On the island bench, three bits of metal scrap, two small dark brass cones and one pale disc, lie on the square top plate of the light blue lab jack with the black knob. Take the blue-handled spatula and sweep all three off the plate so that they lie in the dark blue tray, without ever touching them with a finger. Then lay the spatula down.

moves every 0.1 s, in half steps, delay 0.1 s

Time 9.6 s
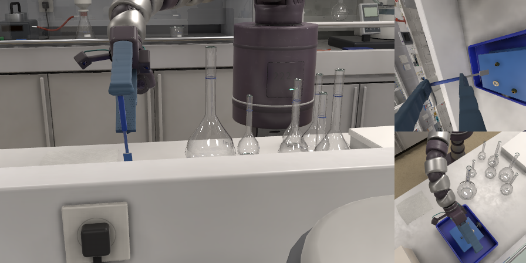C517 R468562448507561421495579561083e491502562

R484522504491508500500
R496524509
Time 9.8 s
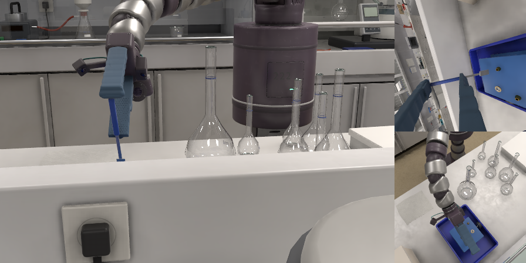C517 R465564448504557418498582557083e490505563

R499514519
R500502532503500501500
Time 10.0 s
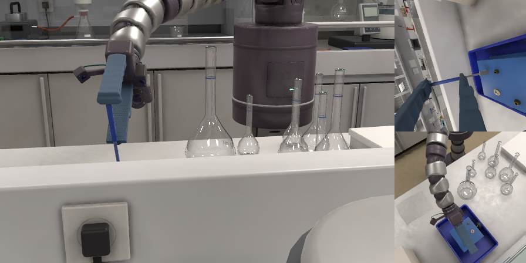C517 R465567448503556417498583556083e489508565

R501494555508498498500
R501494571512498498500
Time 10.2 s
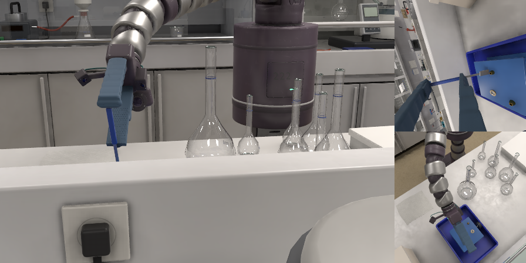C517 R464569451502556417498583556083e488506567

R499494581513498499500
R504498580515498498500e486464549
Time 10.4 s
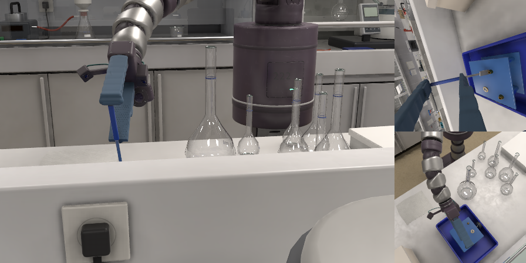C517 R464569459502559419499581559083e486500572

R503490563512498498500
R504484544508496498500
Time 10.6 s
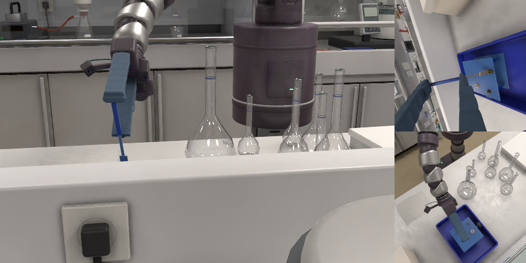C517 R463569468501563422498578563083e485496578

R508472523
R514462504
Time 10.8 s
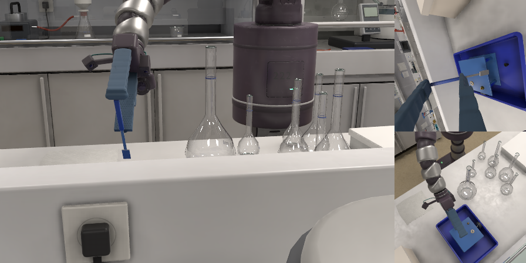C517 R464569472502565424498576565083e485493581

R534468479
R553482459498498501500
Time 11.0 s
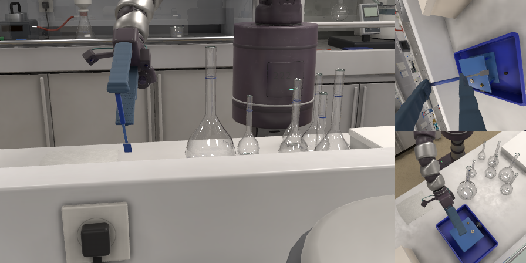C517 R465565473502566425498575566083e486490582

R568492446496498500500
R570494445e540504452
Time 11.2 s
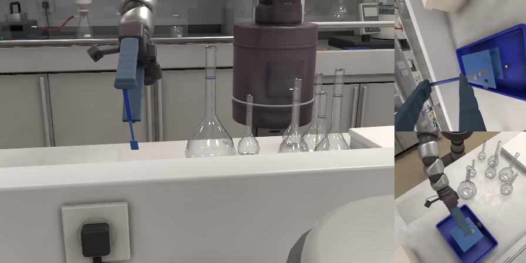C517 R470563469503566425498575566083e489489579

R558502456496500500500e535506460
R537512477e521514477
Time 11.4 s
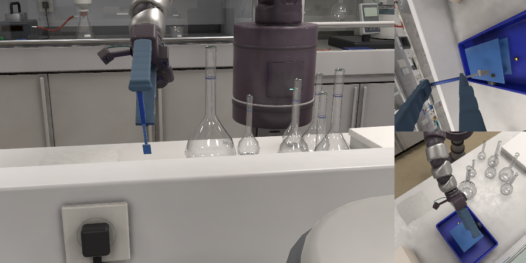C517 R478563462504565424498576565083e493489574

R518520495498500501500e507522492
R509524504
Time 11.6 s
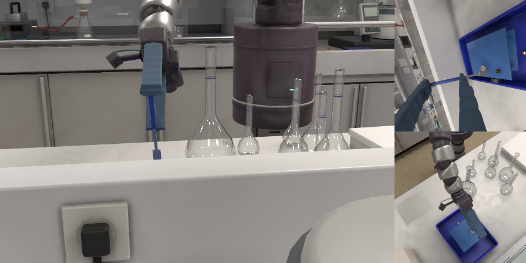C517 R482565459504564423498577564083e496490571

R502514515501500502500
R500504525503500501500
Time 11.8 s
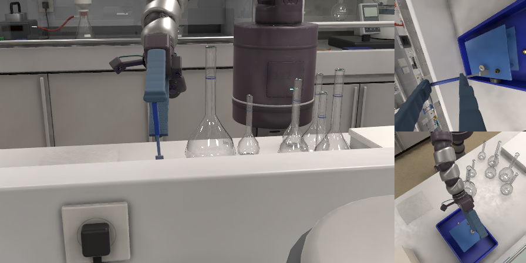C517 R483568459504564423497577564083e496493571

R498498542509500500500
R501498555513498499500
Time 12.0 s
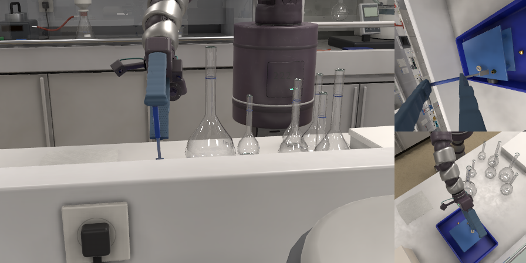C517 R482569462503564424497576564083e496493573

R500498557513498499500
R502496552513498499500
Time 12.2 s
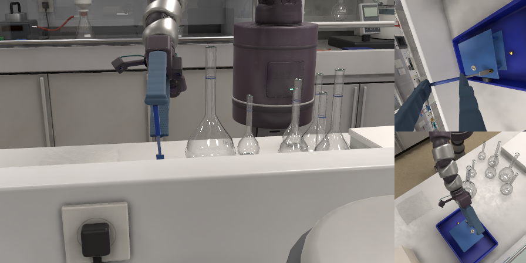C517 R482570467503568426497574568083e496489575

R500482537
R499466523504500500500
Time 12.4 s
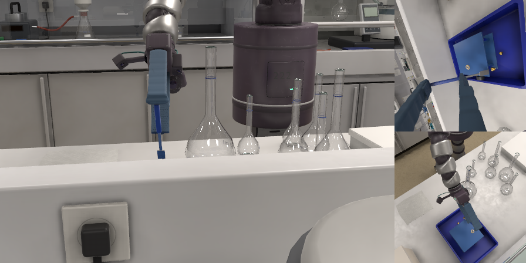C517 R482570473504571429497571571083e497486578

R502462512e509464500
R504466507
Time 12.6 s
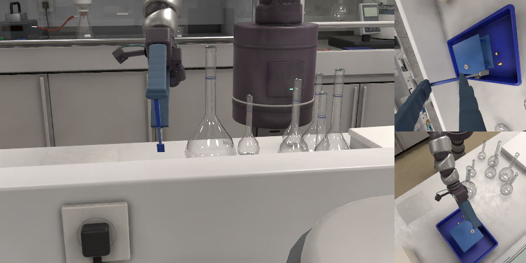C517 R482567475503572431497570572083e497483579

R500476504
R504488503
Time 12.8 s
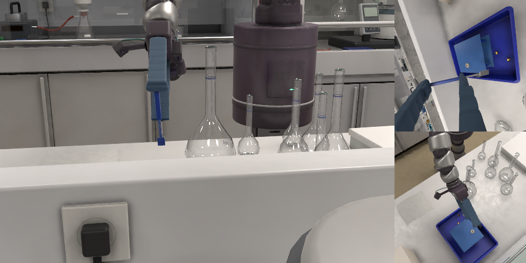C517 R482564476503572431497569572083e499479580

hold
hold
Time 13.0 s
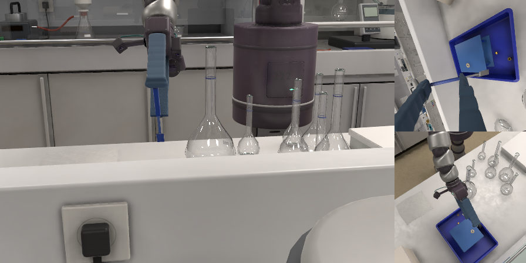C517 R482563476504572431497569572083e499479579

hold
hold
